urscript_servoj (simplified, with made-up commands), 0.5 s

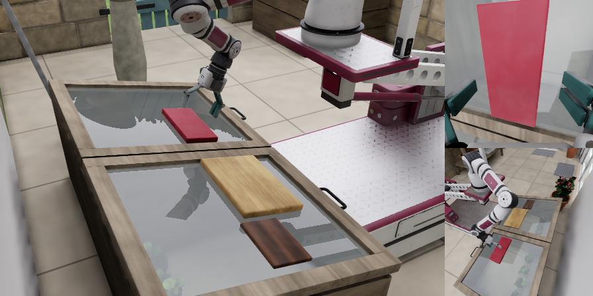R joints 22 99 -46 111 -44 -80 -63, 610 -347 27, 49 0 -87, -87 -1 -49, 120. Torso joints 220. Camera 1149 942 764, -37 -76 -54, -89 45 -1
servoj([0.3782, 1.7331, -0.8021, 1.9457, -0.7731, -1.3978, -1.1051])
rq_move(0)
set_torso([0.220])

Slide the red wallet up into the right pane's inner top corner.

servoj([0.3698, 1.7605, -0.7648, 1.8573, -0.7446, -1.3256, -1.0710])
